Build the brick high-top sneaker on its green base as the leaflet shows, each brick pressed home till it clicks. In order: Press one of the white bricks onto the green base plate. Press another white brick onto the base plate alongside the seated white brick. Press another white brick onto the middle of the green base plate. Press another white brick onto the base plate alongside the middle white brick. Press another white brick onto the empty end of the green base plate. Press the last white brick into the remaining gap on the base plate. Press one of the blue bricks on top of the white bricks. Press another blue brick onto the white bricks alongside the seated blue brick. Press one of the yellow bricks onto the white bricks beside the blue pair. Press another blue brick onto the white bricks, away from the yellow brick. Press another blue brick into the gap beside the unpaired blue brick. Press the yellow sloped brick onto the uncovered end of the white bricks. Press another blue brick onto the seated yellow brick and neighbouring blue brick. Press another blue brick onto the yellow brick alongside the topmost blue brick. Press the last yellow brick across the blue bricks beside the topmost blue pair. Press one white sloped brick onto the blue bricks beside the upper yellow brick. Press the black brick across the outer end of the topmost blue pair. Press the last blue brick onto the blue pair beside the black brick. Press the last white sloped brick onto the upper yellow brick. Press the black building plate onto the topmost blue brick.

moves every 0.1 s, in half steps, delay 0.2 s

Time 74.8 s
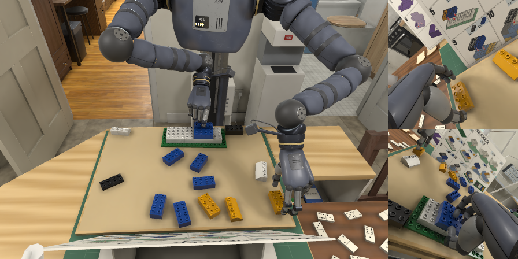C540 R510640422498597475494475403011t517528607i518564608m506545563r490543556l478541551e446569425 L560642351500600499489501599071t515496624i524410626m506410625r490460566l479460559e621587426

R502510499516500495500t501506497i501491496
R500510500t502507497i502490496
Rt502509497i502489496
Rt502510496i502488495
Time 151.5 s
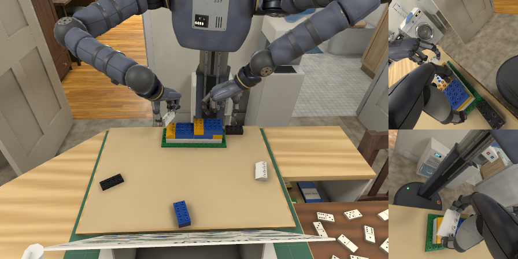C540 R479627419509600498541498591057t515511625i524583625m506584625r490543556l478542551e409569444 L525625423501600500597499474072t515496624i524410625m506410625r490459566l479461559e609526412

R561508493501452497500 L528502506501572502500
R545518496499468498500 L524504509500574500500
R526524500499482498500 L522508510500574500500e468514480
R510518501 L522512510500572500500e463510478
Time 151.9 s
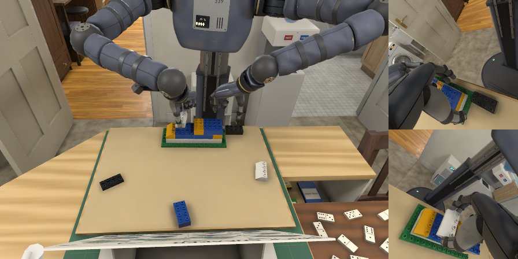C540 R492627418510599502507497600057t515511625i524583625m506584625r490543556l478542551e425570433 L530625425500600500574500433072t515496624i524410625m506410625r490459566l479461559e617544413

R503508501500498500500 L524516509499570498500e457510477
L523526507499564498500e459516479
Re500494500 L519538505500556500500e460516480
R500500500 L514544503502536499500
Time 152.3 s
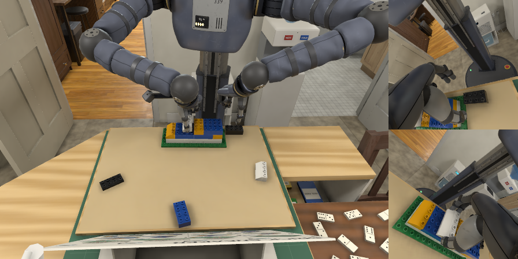C540 R496631418510599503499497600057t515511625i524583625m506584625r490543556l478542551e430572431 L536628427500600500530500405072t515496624i524410625m506410625r490459566l479461559e610547409

L507542503499516498500
L502532503499504498500
hold
L500500500500500500500
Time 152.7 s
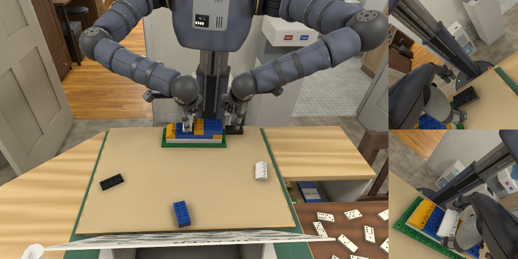C540 R496631417510599503499497600057t515511625i524583625m506584625r490543556l478542551e430572431 L539636427500600500502500400072t515496624i524410625m506410625r490459566l479461559e604551406

L500498500
Lt500496500i500503500m500503500
R502508499 L500502500t500488500i500512500m500511500
R505516497503502501500 L502504499t500487500i500513500m500512500
R511514503 L502504499t500488500i500512500m500512500
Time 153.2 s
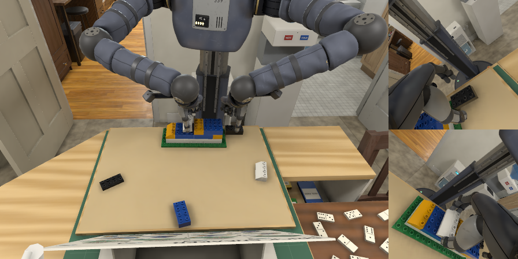C540 R496631417510599503499497600057t515511625i524583625m506584625r490543556l478542551e430572431 L539638427500600500501500400070t515496624i524410625m506410625r490459566l479461559e603552406

R515506509500502500500 L500504500i499502500m500502500
R512506509495500508500 L500504500t500502500i500501500m501501500
R505508504493500519500 L501504502t500499500i500502500m500502500
R500514500494500518500 L501504502t501485497i499510498m500509498r500500498l500500498
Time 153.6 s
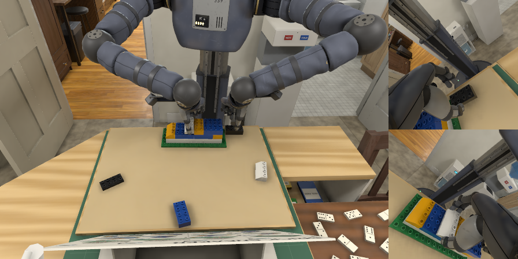C540 R498633418510599504500496600057t515511625i524583625m506583625r490543556l478542551e432573431 L539638427500600500501500400042t515481624i524424625m506424625r490459566l479461559e603553406

R498522497 L501506502t500499500i500501500m500500501r500501500l500501500
R495528496 L499506498t501489498i500506499m500505499r500500499l500500499
R495532496 L498506497t499506501i501497501m500498501r500500501l500500501
R495530496498500501500 L498514497r500500501
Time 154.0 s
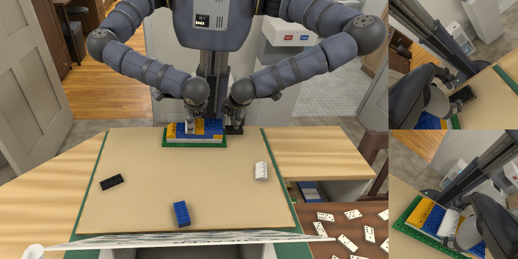C540 R499634418500600500500500600057t515511625i524583625m506583625r490543556l478542551e435572429 L539639428500600500501500400030t516474623i523430624m506428624r490460565l479461558e603553405

L498526497i500496501
R495520496 L500526496501500502500
R495508496 L500518496e494506499
R495506496 L500510496
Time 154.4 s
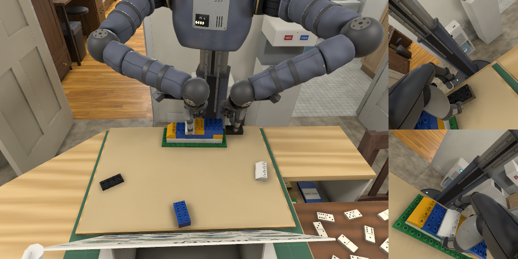C540 R498635418500600499500501600057t515511624i524583625m506583624r490543556l478542551e435573429 L539642428500600500501500400037t515479624i524427625m506426625r490460566l479461559e602555405

hold
hold
R495504496t503536492i499482498m500483497 Lt500498500i500503500m500502500
R495502496t501516498i499492499m500493499 Lt500496500i500506500m500505500
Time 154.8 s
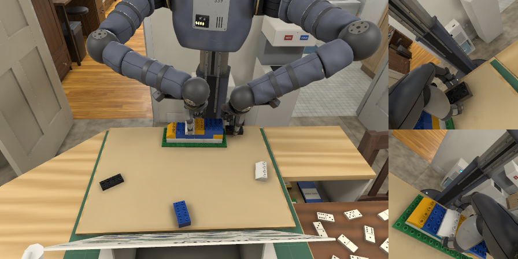C540 R498635418500600499500501600057t515511624i524583625m506583625r490543556l478542551e435573429 L539645427500600500501500400038t515480624i524426626m506426625r490460566l479461559e602556405

Rt500499500i500501500m500501500
R496500498t500498500i500501500m500501500 Lt500496500i500506500m500505500
Rt500497500i500502500m500502500 Li500506500m500505500
R498496497t501496500i500503500m500503500 L500496500t500502500i500501499m500505500
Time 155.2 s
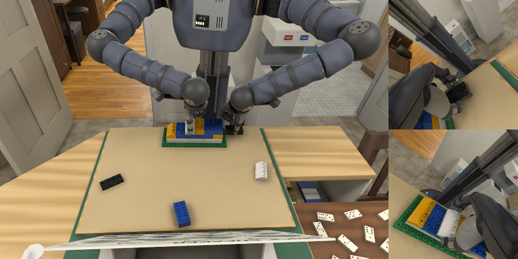C540 R498635418500600500500500600059t515511624i523585625m506585625r490543556l478542551e435573429 L539645427500600500501500400031t515477624i524431626m506430625r490460566l479461559e602556405

R498480497500502500500t501491499i500507500m500508500r500498504l500498503 L500482500t501487497i499507498m500505498r500500499l500500499
R499464494500506500500t500494500r500499503l500499503e493480497 L499460498t503471491i498513496m500510495r500500497l500500497
R499458479500522500500t500498500i500502500m500503500r500498507l501498506e487476498 L497434499500494500500t505460484i497518494m499515493l501500497
R498462466500538500500i500498500m500498500r500500504l501500504e484480501 L494416499500484500500m499516493r500500497
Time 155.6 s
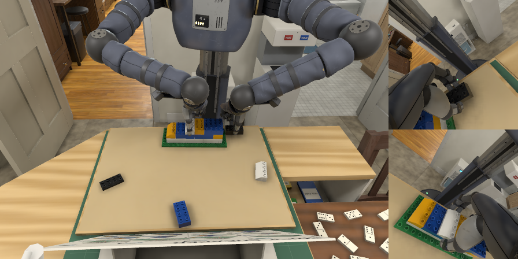C540 R498633418500600500501500600069t515505624i524589625m506589625r490543557l478542551e435572429 L539643427500600500501500400028t515477624i524434625m506434625r490460566l479461559e602555405

R498472452500552500500t500502500m500496500r500500504l500500503e480488505 L487418494502464499500i497521492m499518492r500500497l501499498
R497484443500562500500r500500502l500500502e479496508 L481434488504448500500l500500498
R495494439501566497500r500500502e477500509 L479456485507438500500r500500497l500500498
R496500441499566498500 L478472483507432500500r500500497l500500498
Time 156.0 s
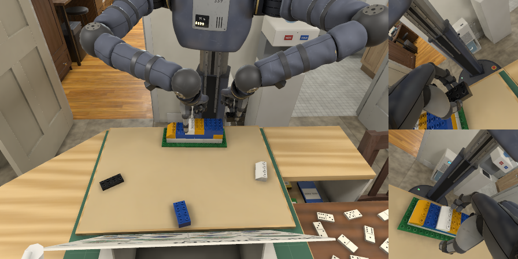C540 R498625411500600499526501597073t515503624i524590625m506591625r490541563l478540557e432568429 L537628427500600500515500401025t515474624i523434625m506433625r490460562l479461556e608547408

R496502441500564500500r500499501l501500501 L476484484506430501500e535492523
R498504440500564500500r500499501 L477492486504430502500t504463484r500499498l500499498e534492524
R496506441499566498500l500499501 L477498486504432502500e530494522
R495506439497566499500r500500501l500499501 L476502484504432502500e529490520
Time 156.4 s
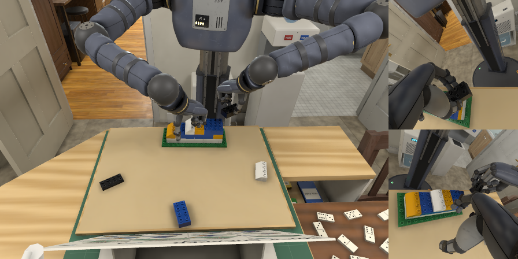C540 R497624398500600500568500573071t515504624i524590625m506590625r490541565l478540558e428568431 L532620423499600504559504420025t515474624i523434625m506434625r491460559l479460553e616544412

R497506438497564499500 L476506484502430503500r499499499l500499499
R496508441500564500500 L477510486502432503500e517490513
R497510443500562500500 L481512488502440503500e509496506
R499510444497560499500 L483514492500448504500i498521493r500499499e504502502
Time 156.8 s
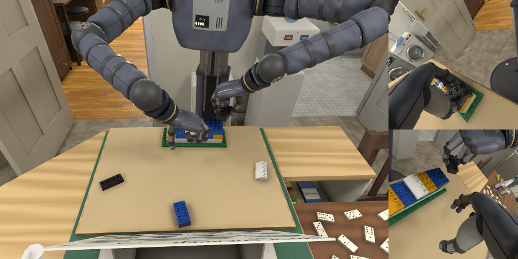C540 R496626385500600500594500533071t515504624i524590625m506590625r490540566l479539560e425569433 L527621420495600505591507459025t515474624i523434625m506434625r490459557l478459552e621542416

R499510444497562499500 L488516496500462504500e504516502
R497510443498564501500 L492520498501478502500e504522500
R496512441498564501500 L496516498500488500500
R498512440497564499500e510482489
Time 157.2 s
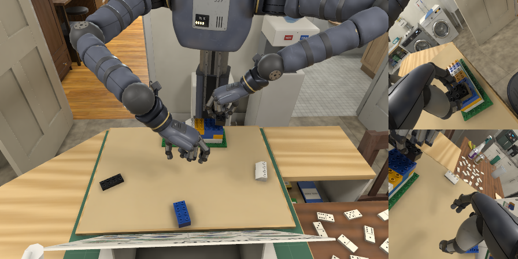C540 R496628372500600500599500487071t515504624i524590625m506590625r490540566l479539560e423569434 L523624418490599503599510496025t515474624i523434626m506434625r490458556l478459551e623543417

R498514440499564498500
R499512442498564501500
R499514442498566501500
R499516442498564501500
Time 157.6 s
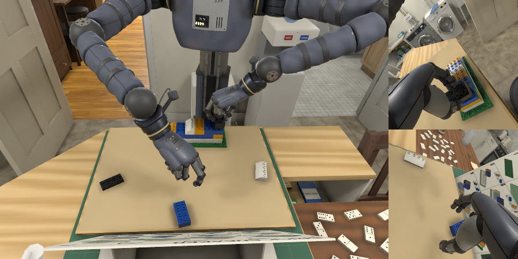C540 R495630359501600500582500443071t515504624i524590625m506590625r490540566l479539560e425566432 L523626418490599503600510501025t514474624i523434626m506434625r490458556l478459551e623545417

R499518444498560501500
R500518451498552501500e551492480
R500518465498538501500e543500485
R499520479498524501500
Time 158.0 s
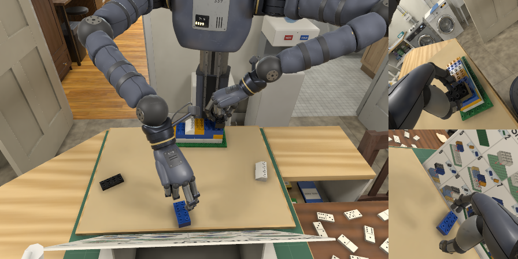C540 R494634347501600500547500412071t515504624i524590625m506590625r490540566l479539560e433563428 L523626418490599503600510501025t514474624i523434626m506434625r490458556l478459551e623545417

R499516491498512501500
hold
hold
hold
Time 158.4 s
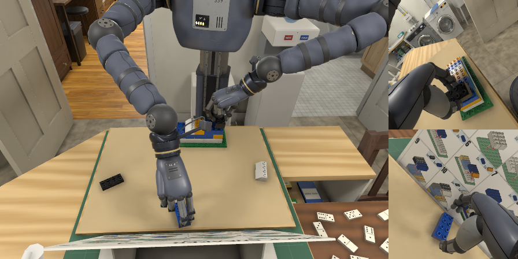C540 R494638342501600500528500404071t515504624i524590625m506590625r490540566l479539560e440564426 L523626418490599503600510501025t514474624i523434626m506434625r490458556l478459551e623545417

R503512501501500502500 L501508502501500502500
R503524501 L500516504503502501500e503522501
R503532501 L495514508e499526498
R501530497 L489508509499500498500e497520495
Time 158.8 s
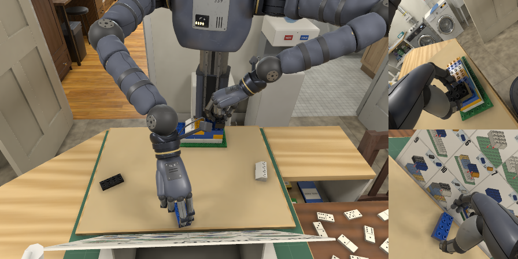C540 R494638342500600500528500404071t515504624i524590625m506590625r490540566l479539560e441565426 L523626418490599503599510501025t514474624i523434626m506434625r490458556l478459551e623546417

R497524499 L491506508495500489500
R498516501 L493510504493500481500
L496518500495500484500
R498504501 L502524499
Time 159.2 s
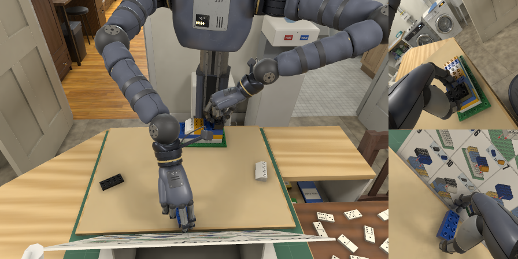C540 R494645342500600500528500404071t515504624i524590625m506590625r490540566l479539560e443569426 L522628419493600502600507501025t514474624i523434626m506434625r490458556l478459551e622549416

L503530498
L505532497
L503532498
L503530498
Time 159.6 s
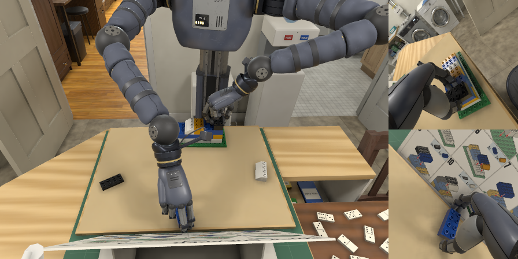C540 R494645342500600500528500404071t515504624i524590625m506589625r490540566l479539560e443569426 L522630419499600500600501500025t514475624i523435625m506435624r490458556l478459551e619550414

L504516500
R500502496 L506504499
L504504500
Rm500501500 L504504500
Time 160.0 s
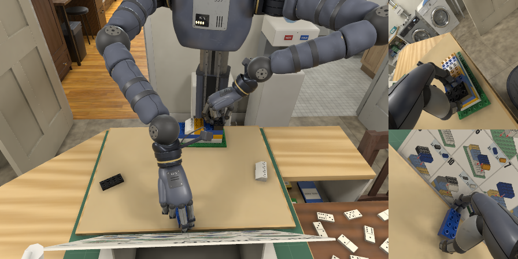C540 R494646342500600500528500404071t515504624i524590625m506589625r490540566l479539560e443569426 L521630419499600499600501500025t514475624i523435625m506435624r490458556l478459551e619550414

hold
hold
Rt500505500i500494500m500496500 Lt503471490i499516495m500513495
Rt500506500i500493500m500495500 L503502498t501490498i500505499m500505499
